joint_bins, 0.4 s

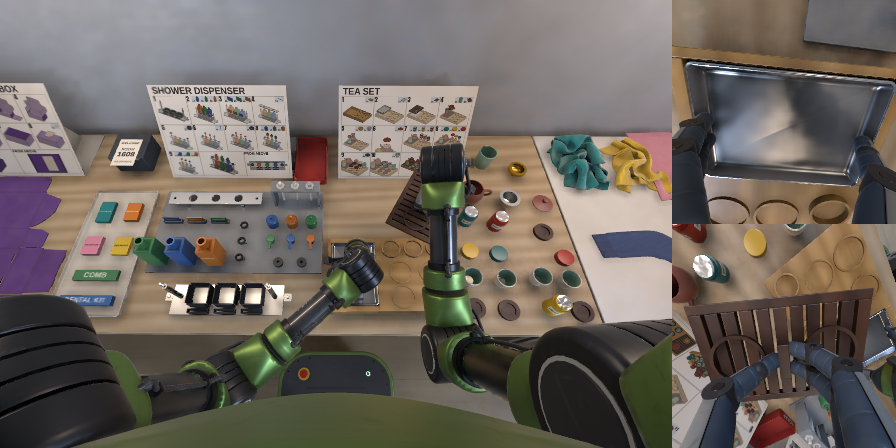R joints -4 6 118 -21 -89 -153, 522 -231 1017, 0 0 -100, -87 50 0, 6, tips 0 -11 144, 12 12 146, -12 12 146. L joints -49 -3 98 -32 -69 -126, 391 -54 842, 0 0 -100, 100 1 0, 126, tips 0 84 141, 12 -81 143, -12 -81 143. Torso joints 707. Base. Head 0 62. Camera 98 -1 1694, 47 0 -88, 0 -100 0

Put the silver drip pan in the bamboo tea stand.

128 128 128 128 128 128 0 128 128 128 128 128 128 128 128 128 128 128 123 127 132 131 255 128 128 128 128 128 128 128 128 128 128 128 128 128 128 128
